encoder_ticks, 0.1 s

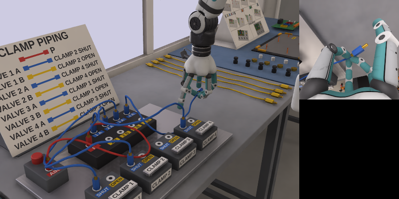R joints 6 42 113 1 25 160, 529 -47 55, 0 1 -100, -97 -22 0, 2, tips 0 -8 133, 89 -29 145, 5 8 133, -6 8 133, -89 -28 145. Torso joints 802. Base. Camera -2 843 558, 57 -69 -45, -77 -64 -1
2117,2521,3339,2062,2331,3868,2,0,-8,133,89,-29,145,5,8,133,-6,8,133,-89,-28,145,802,0,0,2048

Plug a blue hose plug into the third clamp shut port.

2098,2451,3340,2085,2408,3828,0,0,-3,129,90,-29,145,3,4,130,-3,3,129,-89,-28,145,802,0,0,2048
